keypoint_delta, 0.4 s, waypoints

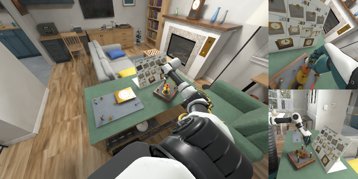R 305 531 677, 0 100 0, 30 0 95, 5, tips 14 36 125, 25 54 126, 6 57 125, -10 43 56, -22 42 51. Base. Head -35 46. Camera 698, 0 72 69, 100 0 0

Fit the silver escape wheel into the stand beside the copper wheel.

R500527500502500504499500496t504513496i497491497m500495498r500500500l501499500 B500500500
